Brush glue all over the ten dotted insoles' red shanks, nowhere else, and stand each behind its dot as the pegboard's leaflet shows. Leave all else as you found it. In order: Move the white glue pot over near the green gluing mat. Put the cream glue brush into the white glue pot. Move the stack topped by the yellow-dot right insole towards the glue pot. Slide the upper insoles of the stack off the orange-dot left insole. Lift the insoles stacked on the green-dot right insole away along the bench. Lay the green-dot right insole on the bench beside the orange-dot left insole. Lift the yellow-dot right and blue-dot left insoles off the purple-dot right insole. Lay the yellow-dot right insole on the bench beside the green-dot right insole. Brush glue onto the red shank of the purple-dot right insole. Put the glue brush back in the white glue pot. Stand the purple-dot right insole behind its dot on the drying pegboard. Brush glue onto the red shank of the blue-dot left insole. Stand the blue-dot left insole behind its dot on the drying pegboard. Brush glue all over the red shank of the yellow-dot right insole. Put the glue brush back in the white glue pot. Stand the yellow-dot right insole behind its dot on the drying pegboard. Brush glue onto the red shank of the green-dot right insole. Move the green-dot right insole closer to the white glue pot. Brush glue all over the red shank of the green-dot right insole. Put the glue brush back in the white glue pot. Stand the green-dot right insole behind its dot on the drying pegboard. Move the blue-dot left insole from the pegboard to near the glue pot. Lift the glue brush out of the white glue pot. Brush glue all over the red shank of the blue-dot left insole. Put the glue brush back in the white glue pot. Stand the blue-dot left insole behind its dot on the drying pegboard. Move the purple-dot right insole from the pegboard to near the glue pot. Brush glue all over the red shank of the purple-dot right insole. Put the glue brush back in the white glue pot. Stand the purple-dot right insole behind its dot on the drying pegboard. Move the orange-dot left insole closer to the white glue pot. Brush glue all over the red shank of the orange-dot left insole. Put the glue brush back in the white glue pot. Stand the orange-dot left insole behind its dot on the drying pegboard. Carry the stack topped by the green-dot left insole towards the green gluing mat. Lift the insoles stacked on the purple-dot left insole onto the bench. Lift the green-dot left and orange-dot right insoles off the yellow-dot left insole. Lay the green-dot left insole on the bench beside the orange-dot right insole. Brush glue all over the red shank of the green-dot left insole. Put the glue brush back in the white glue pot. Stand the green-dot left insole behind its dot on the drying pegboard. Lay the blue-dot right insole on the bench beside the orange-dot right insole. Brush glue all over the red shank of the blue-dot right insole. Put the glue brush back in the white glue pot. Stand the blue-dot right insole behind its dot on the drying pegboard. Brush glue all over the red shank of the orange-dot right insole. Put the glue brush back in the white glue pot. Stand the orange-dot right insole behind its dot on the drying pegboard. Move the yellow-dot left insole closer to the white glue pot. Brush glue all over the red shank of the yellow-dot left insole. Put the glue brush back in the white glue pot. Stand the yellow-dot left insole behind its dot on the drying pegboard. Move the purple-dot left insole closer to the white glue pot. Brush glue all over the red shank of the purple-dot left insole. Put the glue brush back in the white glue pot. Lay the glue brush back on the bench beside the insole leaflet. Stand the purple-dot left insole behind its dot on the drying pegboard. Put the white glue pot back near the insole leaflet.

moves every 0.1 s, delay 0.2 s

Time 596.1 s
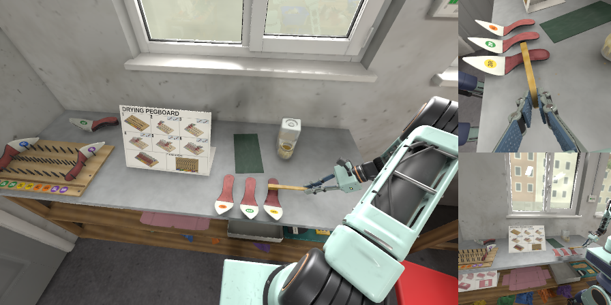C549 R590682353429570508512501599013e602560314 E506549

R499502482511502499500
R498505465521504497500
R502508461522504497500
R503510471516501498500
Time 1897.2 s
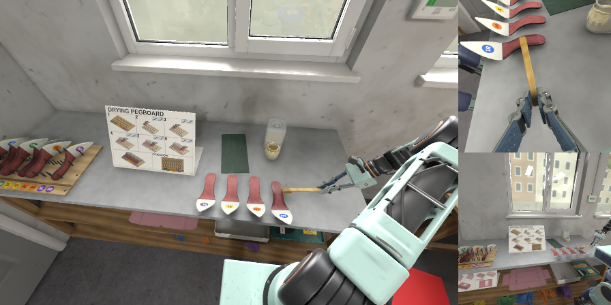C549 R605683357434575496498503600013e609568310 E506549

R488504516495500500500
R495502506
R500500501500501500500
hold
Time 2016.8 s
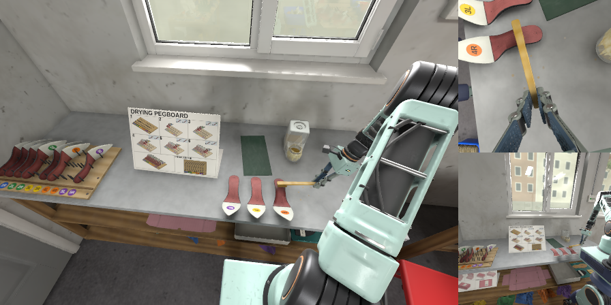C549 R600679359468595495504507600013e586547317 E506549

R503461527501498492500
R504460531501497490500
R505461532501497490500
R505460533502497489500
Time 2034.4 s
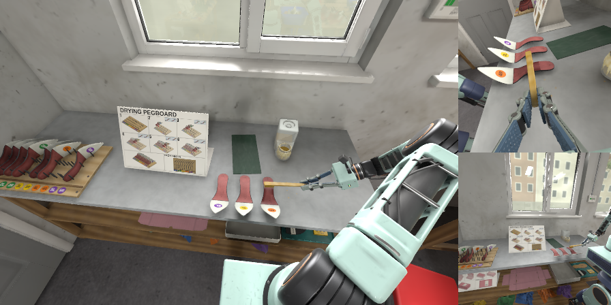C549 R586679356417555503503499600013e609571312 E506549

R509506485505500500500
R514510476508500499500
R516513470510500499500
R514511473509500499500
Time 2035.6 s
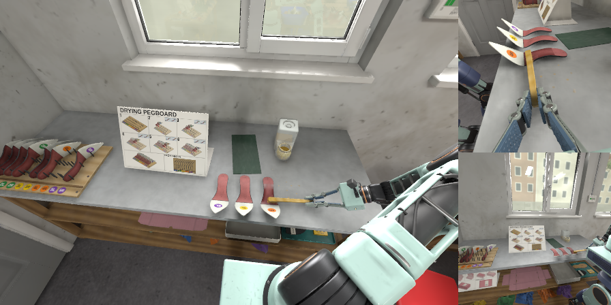C549 R590688342418555512503483598013e617573302 E506549

R518500498
R522500498
R519500498500501500500
R503498500
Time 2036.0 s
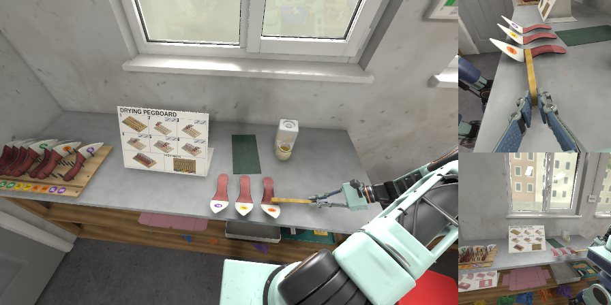C549 R595688341418557512503483598013e617573301 E506549

R485497501
R477499503
R478501502
R488502501
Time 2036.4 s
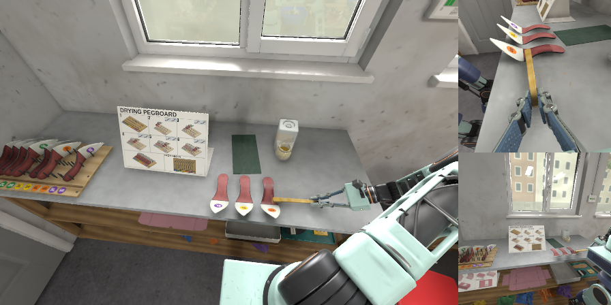C549 R594688342419557513504483598013e618573301 E506549

R500501500500500499500
R510500499
R518500498500500499500
R522500498
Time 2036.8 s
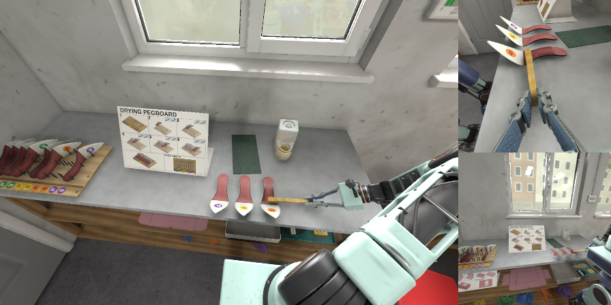C549 R590688342419557513503483598013e616571302 E506549

R520500498
R504499500
R486498502
R477498503e497489500
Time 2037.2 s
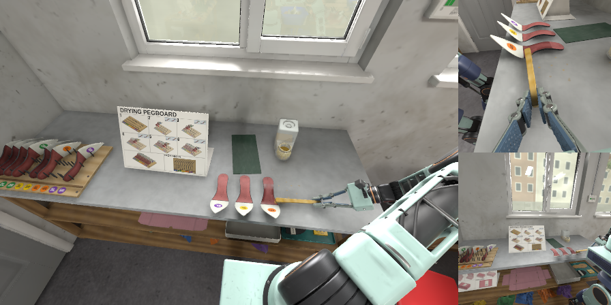C549 R598688341419558513503483598013e618574301 E506549

R477500501
R488502500
R499502500500500499500
R510501500
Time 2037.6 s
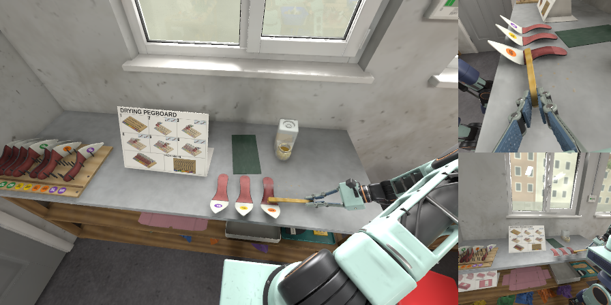C549 R590688342420558513503483598013e617571301 E506549

R518500499
R522500498
R520500498
R503498499
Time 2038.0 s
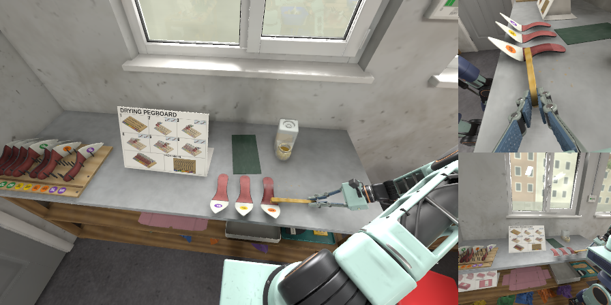C549 R595688342420559513503483598013e617572301 E506549

R485497501
R476498502
R478501502
R488502501500500500500
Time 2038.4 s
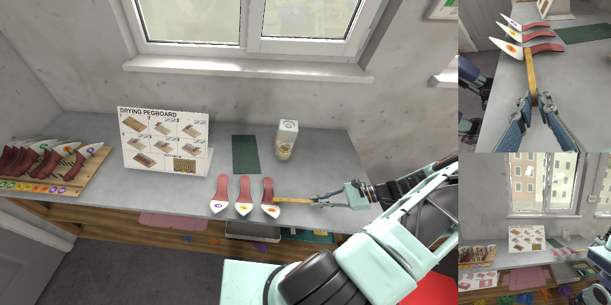C549 R595688342420559513503483598013e617572300 E506549

R500502500500500499500
R510501499
R518500498
R522500498500501499500
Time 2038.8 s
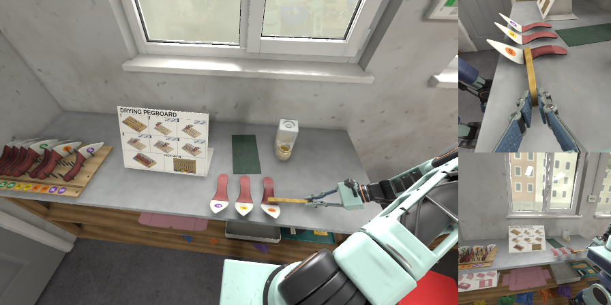C549 R590688342421560513503483598013e616570301 E506549

R520500499
R503498500
R485497501
R476498502
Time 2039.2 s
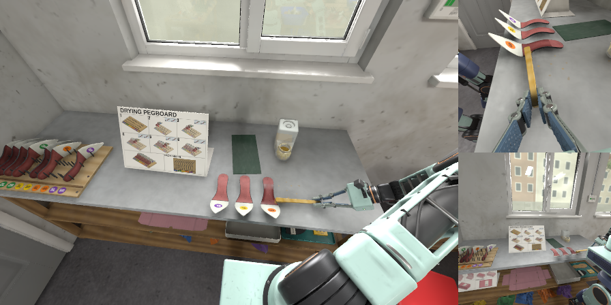C549 R599688341421560514504483598013e618572300 E506549

R478500502
R488502501
R500502500
R510501499500500500500
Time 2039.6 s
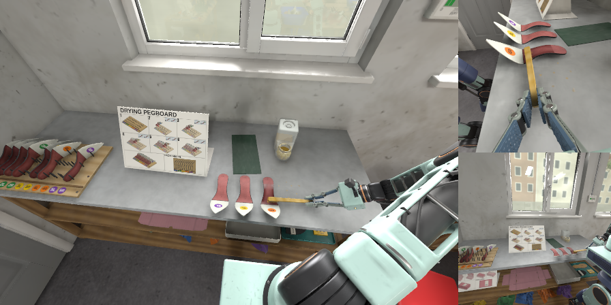C549 R590688342422560514504483598013e616568301 E506549

R518500498500500499500
R522500498
R520500499
R503499500
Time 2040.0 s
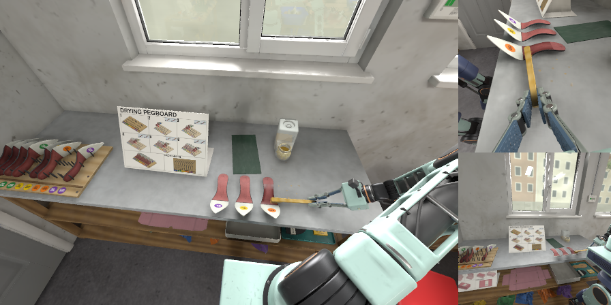C549 R595688341422561513503483598013e617570301 E506549

R485497501
R477498502500500499500
R478500502
R488502501
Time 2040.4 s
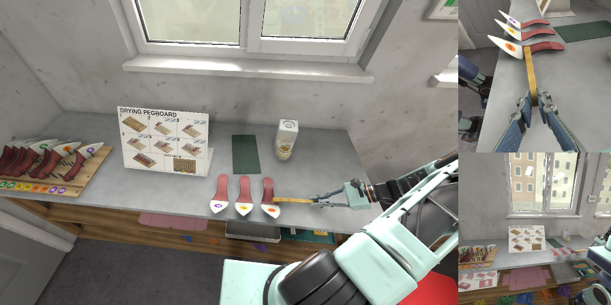C549 R594688342422561514504483598013e617569300 E506549

R499502500500500500500
R510501499
R518500498500500499500
R520500498
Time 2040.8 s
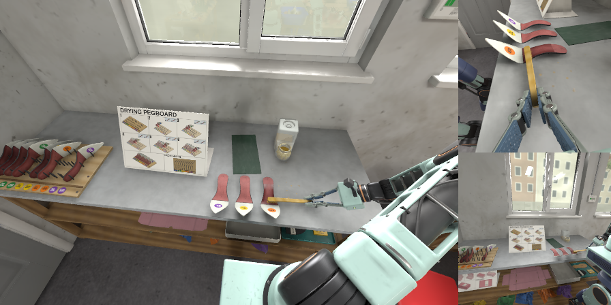C549 R590688342422562514503483598013e615568301 E506549

R518500499500500499500
R511500499
hold
hold
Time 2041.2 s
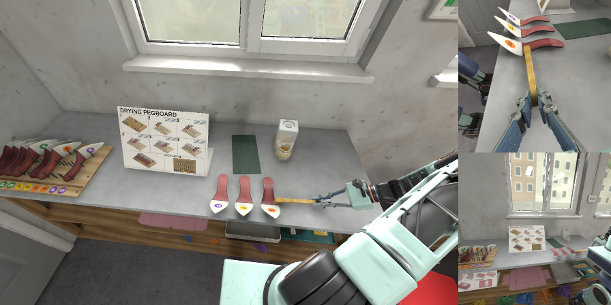C549 R598688341423563513503483598013e617570300 E506549

hold
hold
hold
R499500501
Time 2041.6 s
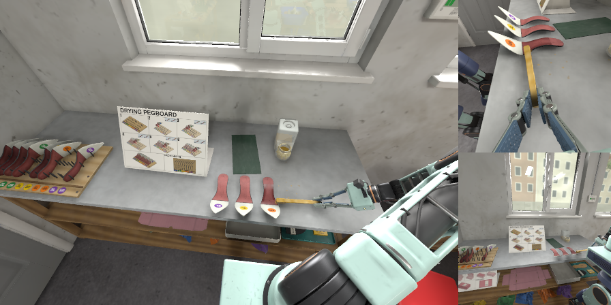C549 R599688341423563514503483598013e617570300 E506549

hold
hold
hold
R492499501
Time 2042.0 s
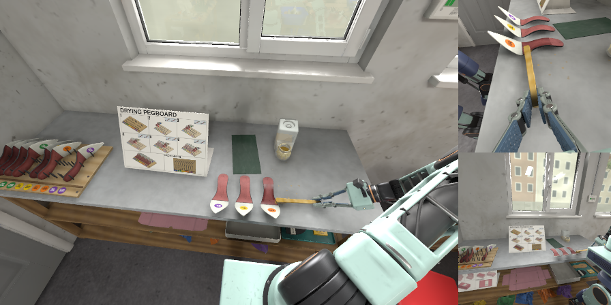C549 R598688341423563513503483598013e617570300 E506549

R484497502
R478498502
R479500502
R488502501
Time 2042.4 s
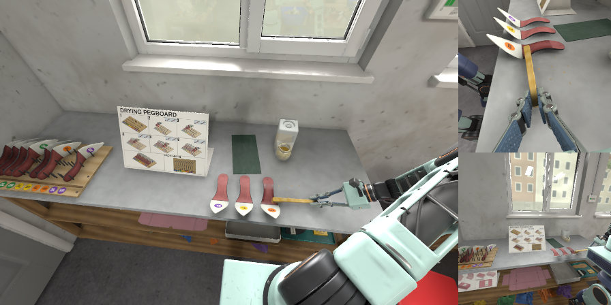C549 R595688342423563514503483598013e616568301 E506549

R499502500
R510501499500500499500
R518500498
R522500498
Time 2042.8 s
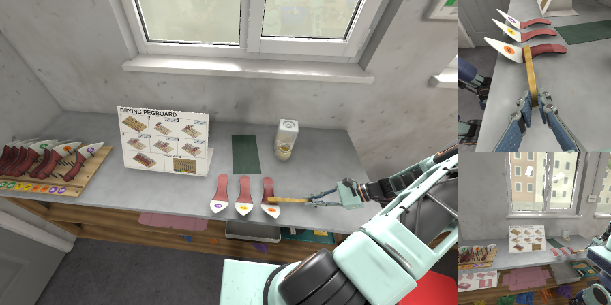C549 R590688342423563513503483598013e615567301 E506549

R520500498
R504499500
R486497501
R476498502
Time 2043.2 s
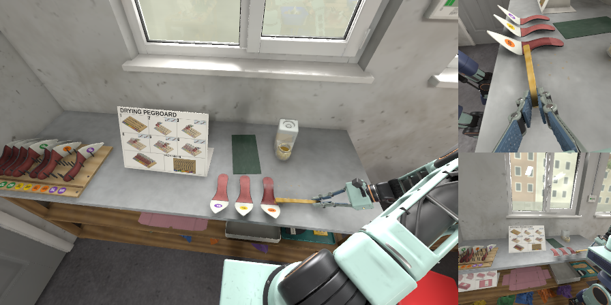C549 R598688342424563513503483598013e616569300 E506549

R477500502
R488502501500500499500
R500502500
R511501499
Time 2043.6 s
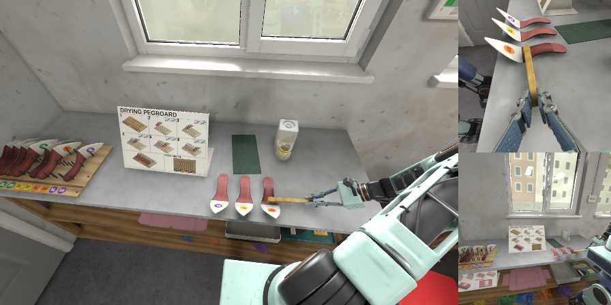C549 R589688342424564514503483598013e615565301 E506549

R518500499
R521500498500500499500
R519500498
R504498500
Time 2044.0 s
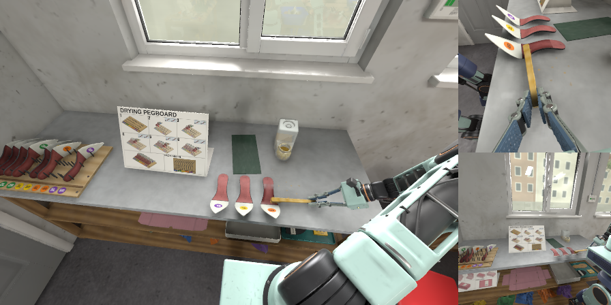C549 R595688342425565514503483598013e615567301 E506549

R486497501
R477498502
R477500502
R487502501
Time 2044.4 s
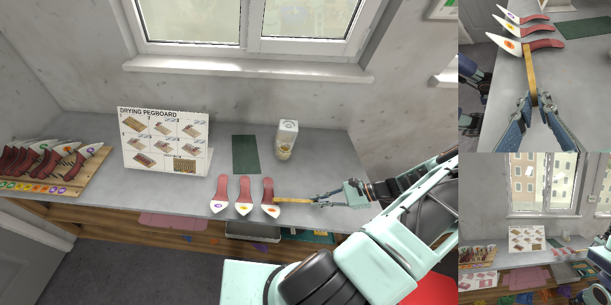C549 R594687342425565514503482598013e615566301 E506549

R499502500500500500500
R511501499
R519500499500500499500
R522500498
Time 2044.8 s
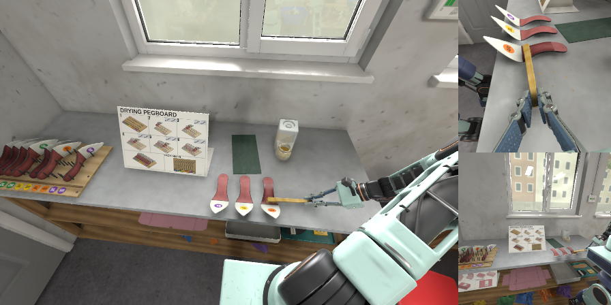C549 R590688342426565514503482598013e614564302 E506549

R519500498
R503499500
R486497501
R477498502
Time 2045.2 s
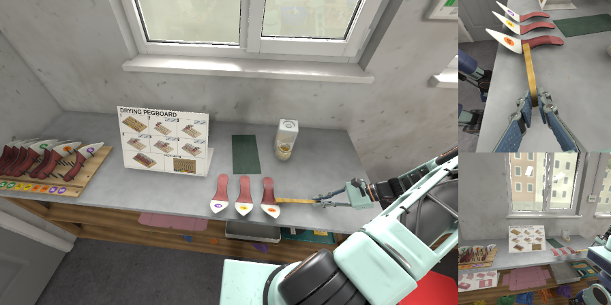C549 R598688342426566514503482598013e615567301 E506549

R477500502
R487502501500500500500
R500502500500501499500
R511501499
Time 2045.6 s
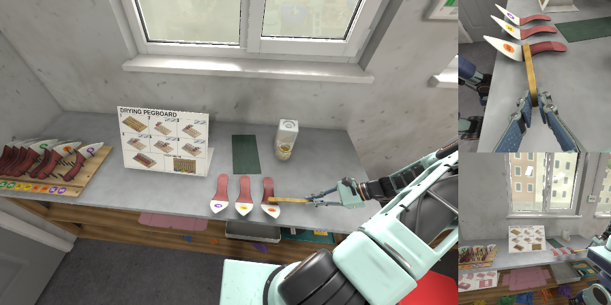C549 R589687342426566514502483598013e613563302 E506549

R518500499
R522500499
R519500498500500499500
R503499499
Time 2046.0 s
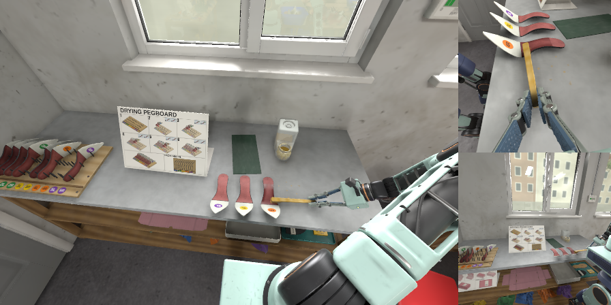C549 R595688342427567514503482598013e614564301 E506549

R486497501
R477498502
R477500502
R487502501
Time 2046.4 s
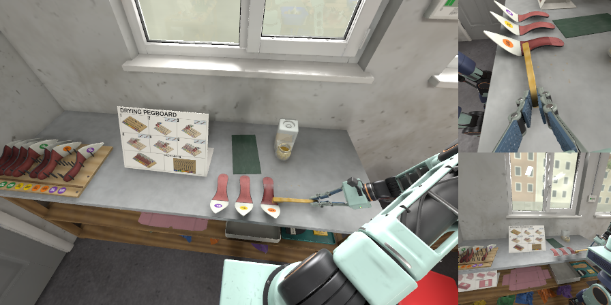C549 R594687342428568515503482598013e614564301 E506549

R499502500
R511501499500500500500
R518500498500500499500
R521500498
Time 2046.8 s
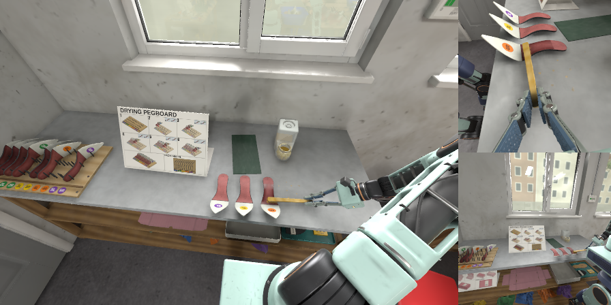C549 R590688342428568514503482598013e613562302 E506549

R520500499
R504498500
R485497501
R476498502500500499500
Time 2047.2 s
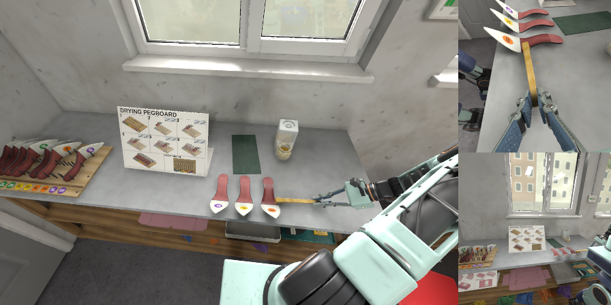C549 R598688342428568514503482598013e614565301 E506549

R478500502
R487502501
R500502500
R511501499499500500500
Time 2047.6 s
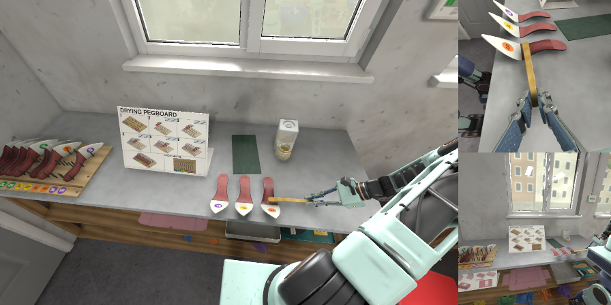C549 R589687342429569514503482598013e612561302 E506549

R518501498
R521501497500500499500
R520500498501501499500
R504493509505501499500
